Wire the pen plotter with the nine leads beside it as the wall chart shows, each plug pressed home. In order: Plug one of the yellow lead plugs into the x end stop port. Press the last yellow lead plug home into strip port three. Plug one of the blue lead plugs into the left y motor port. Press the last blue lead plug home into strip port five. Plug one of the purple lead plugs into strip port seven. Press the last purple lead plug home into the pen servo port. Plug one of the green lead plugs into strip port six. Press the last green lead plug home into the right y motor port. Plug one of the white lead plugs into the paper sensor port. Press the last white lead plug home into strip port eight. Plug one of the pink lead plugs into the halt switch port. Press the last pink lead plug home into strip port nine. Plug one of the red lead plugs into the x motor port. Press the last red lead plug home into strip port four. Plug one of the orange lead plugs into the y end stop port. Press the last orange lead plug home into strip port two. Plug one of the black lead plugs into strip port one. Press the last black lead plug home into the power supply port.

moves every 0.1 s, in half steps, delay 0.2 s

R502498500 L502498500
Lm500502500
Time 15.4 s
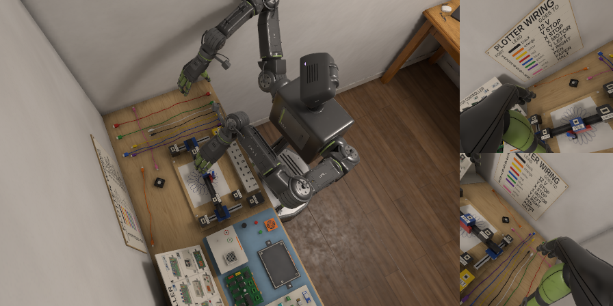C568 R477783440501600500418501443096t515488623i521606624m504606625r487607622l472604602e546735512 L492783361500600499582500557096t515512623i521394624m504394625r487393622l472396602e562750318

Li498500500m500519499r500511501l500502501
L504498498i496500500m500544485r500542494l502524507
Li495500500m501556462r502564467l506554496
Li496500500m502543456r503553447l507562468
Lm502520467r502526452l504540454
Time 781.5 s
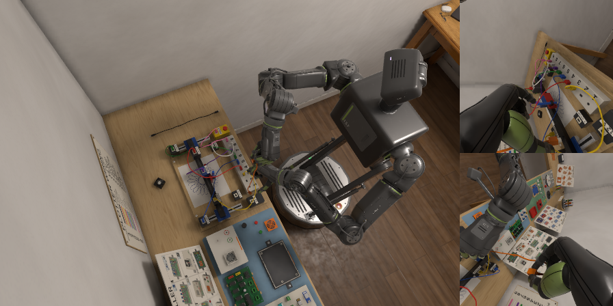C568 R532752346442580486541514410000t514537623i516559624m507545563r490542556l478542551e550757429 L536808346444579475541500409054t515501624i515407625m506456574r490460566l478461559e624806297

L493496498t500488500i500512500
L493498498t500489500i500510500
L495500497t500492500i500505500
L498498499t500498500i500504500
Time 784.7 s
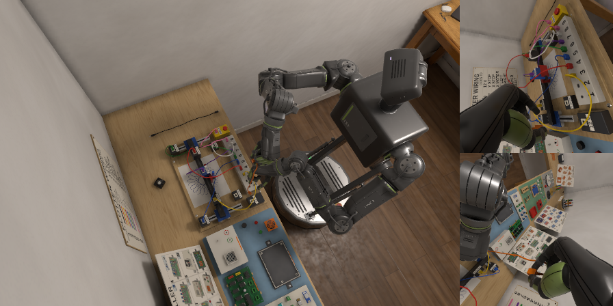C568 R532752346442580486541514410000t514537623i516559624m507545563r490542556l478542551e550757429 L537813343471579446582490443014t515474625i515433625m506456574r490460566l479461560e616807307

L486502485487502477500e472454506
L487502483489500482500e478462504
L490500486493500490500
L492500488496500495500
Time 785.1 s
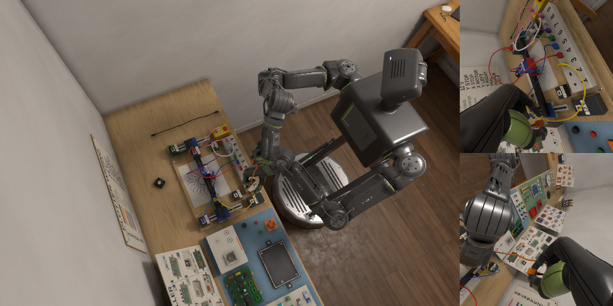C568 R531752346442580486541514410000t514537623i516559624m507545563r490542556l478542551e550757429 L534814339486576437577468445014t515474625i515433625m506456574r490460566l479461560e610798309

L495498491
hold
hold
hold
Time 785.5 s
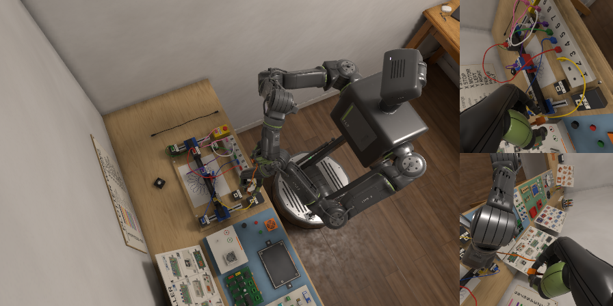C568 R532752346442580486541514410000t514537623i516559624m507545563r490542556l478542551e550757429 L532814337489575435576464446014t515474625i515433625m506456574r490460566l479461560e608795310

hold
hold
hold
hold
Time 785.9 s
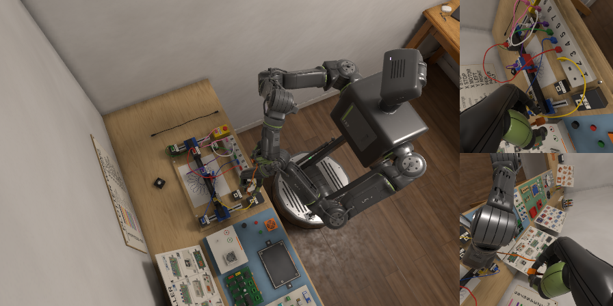C568 R532752346442580486541514410000t514537623i516559624m507545563r490542556l478542551e550757429 L532814337489575435576464446014t515474625i515433625m506456574r490460566l479461560e608795310

hold
L501498498
L501498496
L500498494
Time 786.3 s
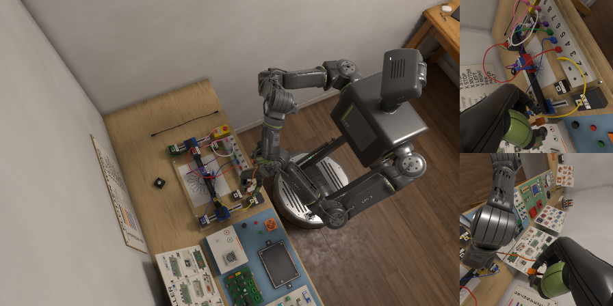C568 R532752346442580486541514410000t514537623i516559624m507545563r490542556l478542551e550757429 L532814337489575435576464446014t515474625i515433625m506456574r490460566l479461560e608795310

L498496494
hold
hold
hold
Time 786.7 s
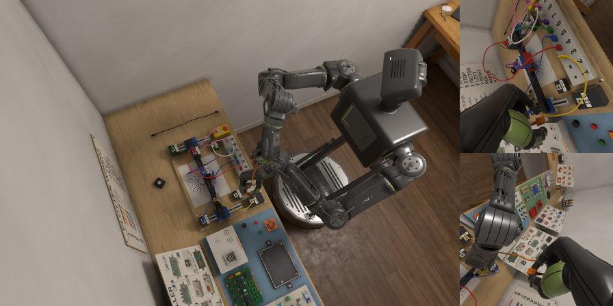C568 R532752346442580486541514410000t514537623i516559624m507545563r490542556l478542551e550757429 L531814335489575435576464446014t515474625i515433625m506456574r490460566l479461560e608795309

hold
hold
hold
hold
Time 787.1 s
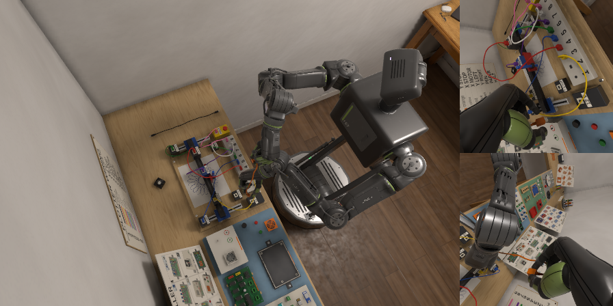C568 R532752346442580486541514410000t514537623i516559624m507545563r490542556l478542551e550757429 L531814335489575435576464446014t515474625i515433625m506456574r490460566l479461560e608795309

hold
L502500501496502499500
L504500505493502498500
L502500508491504498500
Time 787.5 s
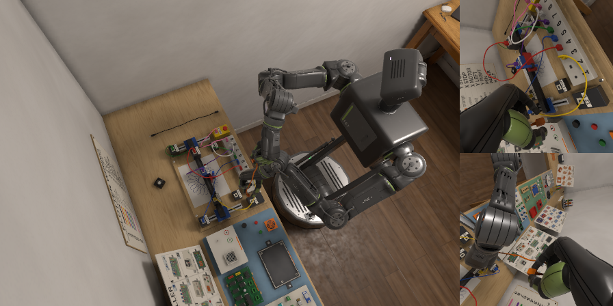C568 R532752346442580486541514410000t514537623i516559624m507545563r490542556l478542551e550757429 L531814335489575435576464446014t515474625i515433625m506456574r490460566l479461560e608795309

L502500508489506497500
L502500506489504497500
L502500506491504498500
hold
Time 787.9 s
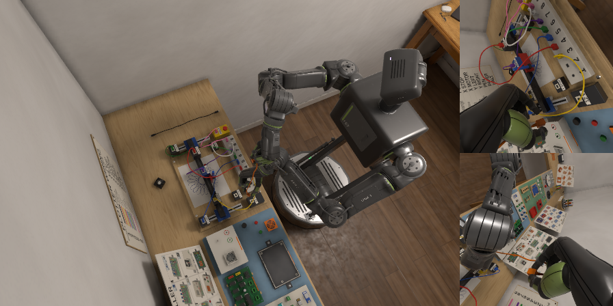C568 R532752346442580486541514410000t514537623i516559624m507545563r490542556l478542551e550757429 L531814337488570430573458446014t515474625i515433625m506456574r490460566l479461560e607794311

hold
hold
hold
hold
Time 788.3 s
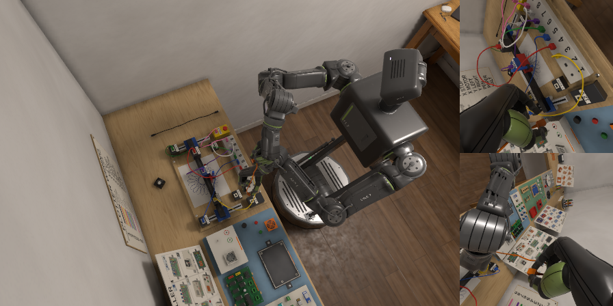C568 R532752346442580486541514410000t514537623i516559624m507545563r490542556l478542551e550757429 L531815337488568428572456446014t515474625i515433625m506456574r490460566l479461560e606793312

Rt503509498r500501500
L502498499
L501498496
L498498494
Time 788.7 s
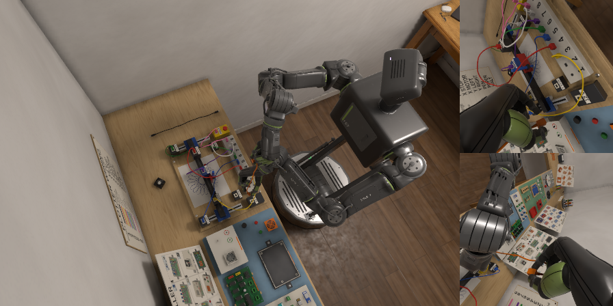C568 R532752346442580486541514410000t515537623i516559624m507545563r490543556l478542551e550757429 L531814337488568428572457446014t515474625i515433625m506456574r490460566l479461560e606793312

L498498494
L499496496
hold
hold
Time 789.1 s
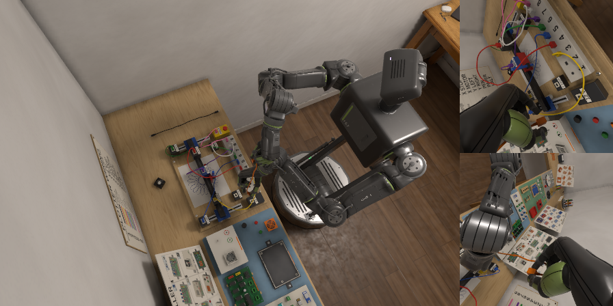C568 R532752346442580486541514410000t515537624i516559624m507545563r490543556l478542551e550757429 L530815336488568428572457447014t515474625i515433625m506456574r490460566l479461560e606793311

hold
L504498501
Rt501510497i502490497 L506496500t500494500i500505500
hold
Lt500494500i500505500
Lt500495500i500506500
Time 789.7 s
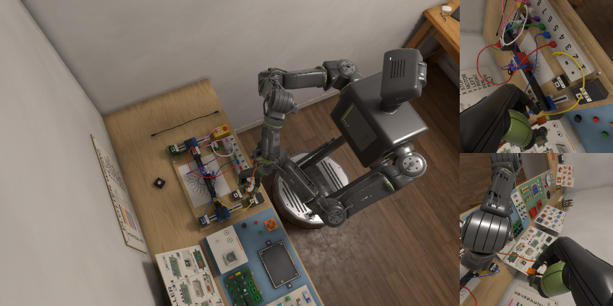C568 R532752346442580486541514410000t515537624i516559624m507545563r490543556l478542551e550757429 L531814336488568428572457446013t515473625i515434626m506457574r490460566l479461560e606793311

L502498501t500495500i500505500
Lt500495500i501506500
Lt500498499i500503499
Lt501492498i502509498m500500499r500500499l500500499
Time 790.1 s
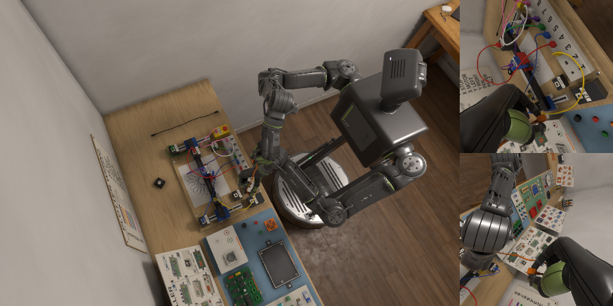C568 R532752346442580486541514410000t515537623i516560625m507545563r490543556l478542551e550757429 L531814336488568428572457446003t515466625i515440626m506457574r490460566l479461560e606793311

Lt501487496i502514496m500500497r500500497l500500497
Lt502484495i503516495l501500497
Lm500500497r500500497
Lm500500497r500500497l501499497
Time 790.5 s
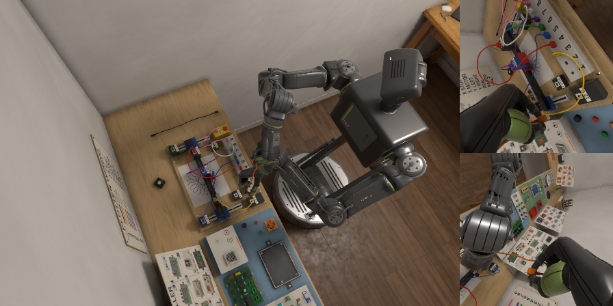C568 R532752346442580486541514410000t515537623i516560625m507545563r490543556l478542551e550757429 L531814336488568428572457446000t515465625i516442626m506457573r490460565l478461559e606793311

Lm500500497
Lm500500497r500500497
Lm500500497r500500497l500500498
R502498501
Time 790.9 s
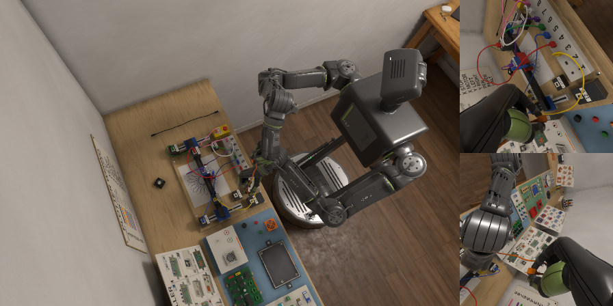C568 R532752346442580486541514410000t515537623i516560625m507545563r490543556l478542551e550757429 L531814336488568428572457446000t514464625i517443626m506456569r490460561l479460555e606793311

R497504505 L499500502502506501500m500500497r500499497l500500498
R494510508 L495500505507514504500
R491514511 L492502508511520509500m500500497l500499498
R489514511 L494506508515522517500
R489518511 L496510507519522524500m500499498r500499499
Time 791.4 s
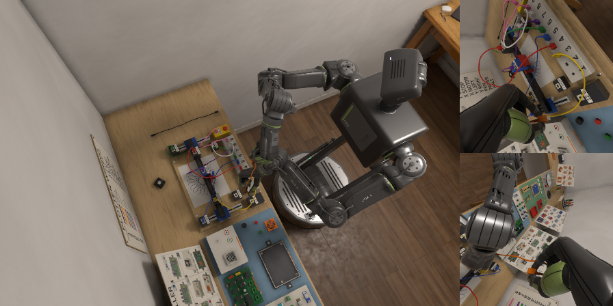C568 R530753347442580486541514410000t515537623i516560625m507545563r490543556l478542551e550759430 L530815337484570430570459442000t514464625i517443626m506456565r490459558l479460553e607794310

R489520511 L496510507523524529500
R487522514 L494516508522526535500
R485526514 L494524508521528538500r499499499l500499500
R483538515 L490540509516530529500
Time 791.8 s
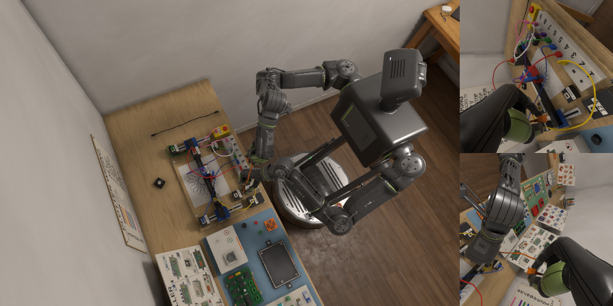C568 R527757350442580486541514410000t515537623i516560625m507545563r490543556l478542551e549762433 L527817339461574445564478426000t514464625i517443626m506455563r490458557l478459551e615801304

R483552515 L488552510511530518500
R485558514 L490558509507522510500
R492556510 L493556506504516507500
R498548507e500526521 L497550505504510505500
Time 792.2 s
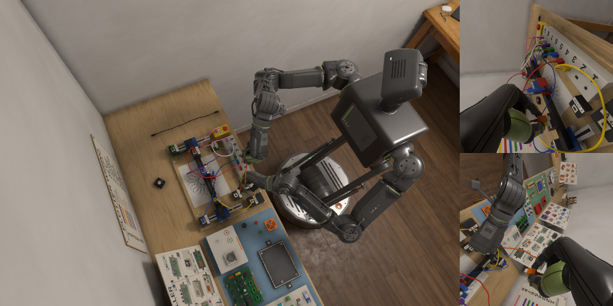C568 R524765353442580486541514410000t515537623i516560625m507545563r490543556l478542551e548768437 L524825341437569465549500413000t514464624i517443626m506455563r490458556l478458551e626810299

R501540502e500520516 L499542504
R501532502e502522506 L503534503502502501500
R502526501e502520499 L502524501
R502514501e501508502 L502512499
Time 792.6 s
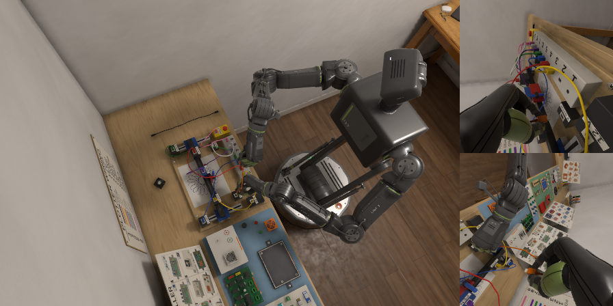C568 R522776354442580486541514410000t515537623i516560625m507545563r490543556l478542551e548775442 L522836343432567472542504409000t514464624i517443626m506455563r490458556l478458551e629815299

hold
hold
hold
hold
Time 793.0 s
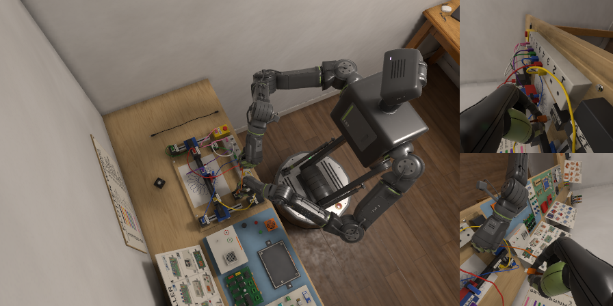C568 R522780354442580486541514410000t515537623i516560625m507545563r490543556l478542551e548778443 L522840343431567472541505409000t514464624i517443626m506455563r490458556l478458551e630816300

hold
L500500500
L498504499501498502500
L497506497
L497506497502496501500
L498504499
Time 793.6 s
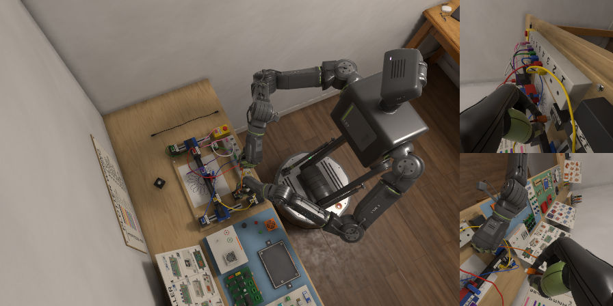C568 R522780354442580486541514410000t515537623i516560625m507545563r490543556l478542551e548778443 L521840343431567472542505409000t514464624i517443626m506455563r490458556l478458551e630816300

L498504499501498502500
hold
hold
hold
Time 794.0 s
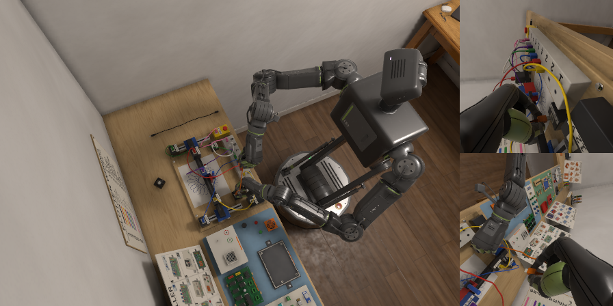C568 R522780354442580486541514410000t515537623i516560625m507545563r490543556l478542551e548778443 L520842342431567472543507410000t514464624i517443626m506455563r490458556l478458551e630817301

L502500501t502482494i502518493r500499500
L504502501500502500500
L504510499
L503514497501500502500t503482494
L504510499502498501500i503519493
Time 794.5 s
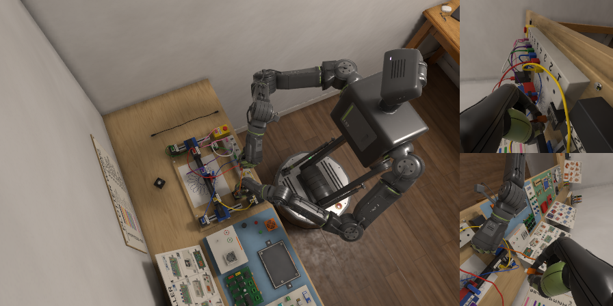C568 R522780354442580486541514410000t515537623i516560625m507545563r490543556l478542551e548778443 L520843342431567472543507410000t513464624i517443626m506455563r490457556l478458551e630817301

hold
R502498499
hold
L503506497
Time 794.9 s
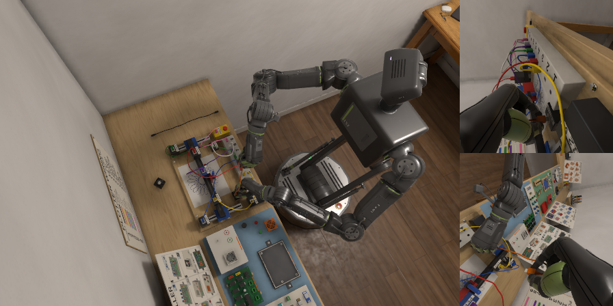C568 R522780354442580486541514410000t515537623i516560625m507545563r490543556l478542551e548778443 L520844342430566472543508410000t512462624i518442627m506455563r490457556l478458551e631818301

hold
hold
L503500497
L504496499498502499500
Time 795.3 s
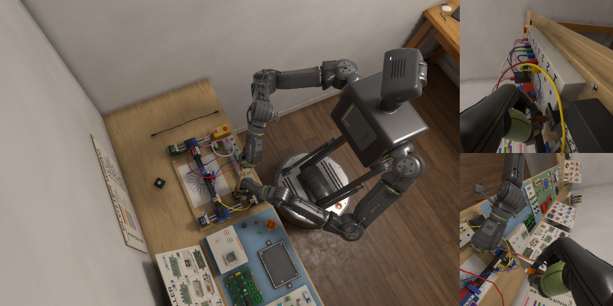C568 R522780354442580486541513410000t515537623i516560625m507545563r490543556l478542551e548778443 L520844342430566472543508410000t511462624i518442627m506455563r490457556l478458551e631818302

L502492499
L502490499
Rt503510497i501490497
L501494504
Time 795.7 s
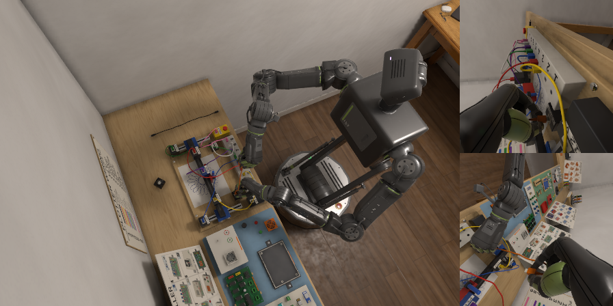C568 R522780354442580486541513410000t515537623i516560625m507545563r490543556l478542551e548778443 L520843342430566472542507410000t512462624i518442627m506455563r490457556l478458551e631817301

hold
hold
L502498499
hold
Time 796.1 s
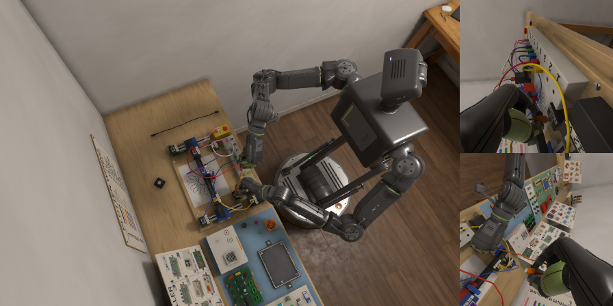C568 R522780354442580486541514410000t516538623i516560625m507545563r490543556l478542551e548778443 L520842342430566472542507410000t512462624i518442627m506455563r490457556l478458551e630817301

hold
L502498501502498501500
L504498499505496503500
L504498499507496504500
L503498497509494504500
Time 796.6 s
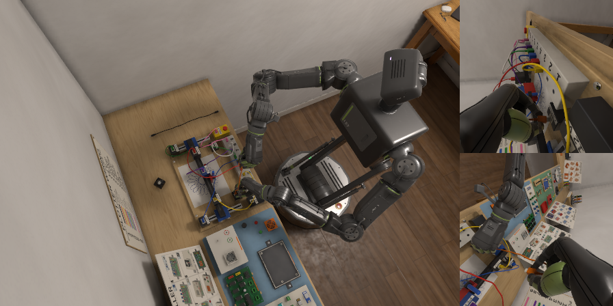C568 R522780354442580486541514410000t516538623i516560625m507545563r490543556l478542551e548778443 L520843342430566472543508410000t512462624i518442627m506455563r490457556l478458551e631818301

L502498499512494505500
Rt501509497 L502498499512494507500
L502498499512494507500
L504498499510494506500
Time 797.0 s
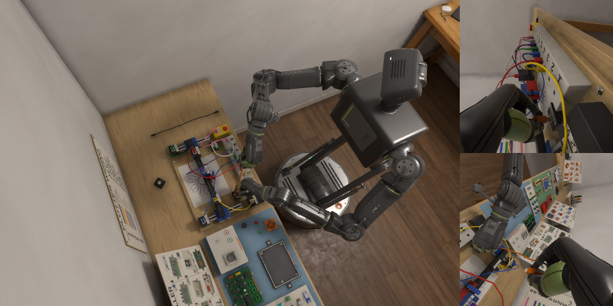C568 R522780354442580486541514410000t516538623i516560625m507545563r490543556l478542551e548778443 L520843342429566474546515413000t512462624i518442627m506455563r490457556l478458551e633820302

L502496499507494504500
L502498501507496502500
hold
hold
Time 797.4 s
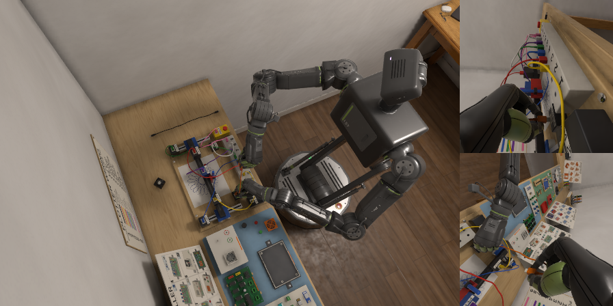C568 R522780354442580486541514410000t515538623i516560625m507545563r490543556l478542551e548778443 L520843341428565476549524416000t512462624i518442627m506455563r490457556l478458551e635823304

hold
L504498501501502504500
L504500501501504504500
L504508499501504504500
L501510498
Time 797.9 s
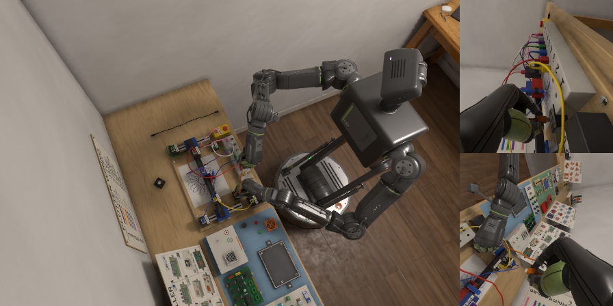C568 R522780354442580486541514410000t515538623i516560625m507545563r490543556l478542551e548778443 L520843342427564477549526417000t512462624i518442627m506455563r490457556l478458551e636824304

L504510499
L504506499502498499500
L502506499
R502498499
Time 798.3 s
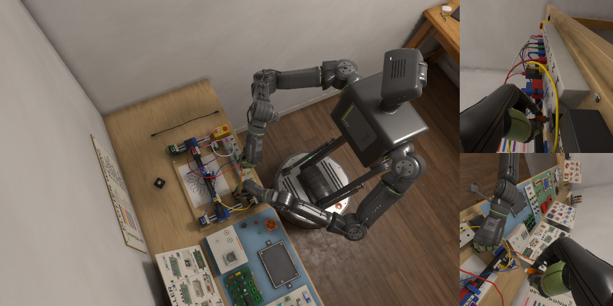C568 R522780354442580486541514410000t515538623i516560625m507545563r490543556l478542551e548778443 L520844342425563479547528416000t512462624i518442627m506455563r490457556l478458551e637823303

hold
hold
L504508499t505481493i501522491
L504512499t506481493
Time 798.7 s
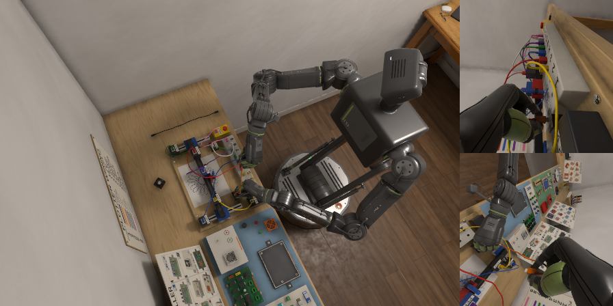C568 R522780354442580486541514410000t515538623i516560625m507545563r490543556l478542551e548778443 L520844342425563479547529417000t511462624i518442627m506455563r490457556l478458551e637824303

L505516496501498498500
L505518496502496499500
L505518495502496499500
L504518493
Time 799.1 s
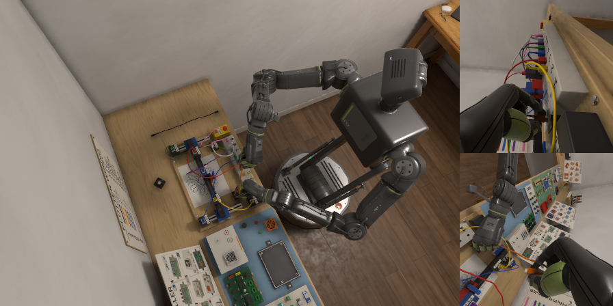C568 R522780354442580486541513410000t515538623i516560625m507545563r490543556l478542551e548778443 L520844342425563479547529417000t509457622i527444627m506455563r490457556l478458551e637824303

hold
hold
hold
L506518492
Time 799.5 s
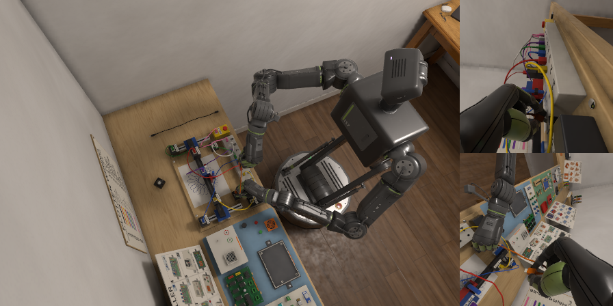C568 R522780354442580486541513410000t515538623i516560625m507545563r490543556l478542551e548778443 L520845342424562480548532418000t508456622i527445626m506455563r490457556l478458551e638825304

hold
L504518493
hold
L506518492
hold
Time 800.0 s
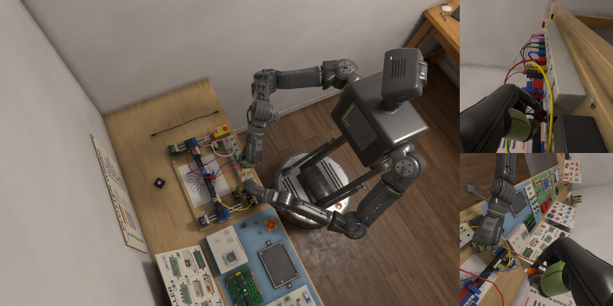C568 R522780354442580486541513410000t515538623i516560625m507545563r490543556l478542551e548778443 L520845342424562480548532418000t508455622i527445626m506455563r490457556l478458551e638825304

L504518493
hold
hold
L504510493496500495500t508491497i492516493
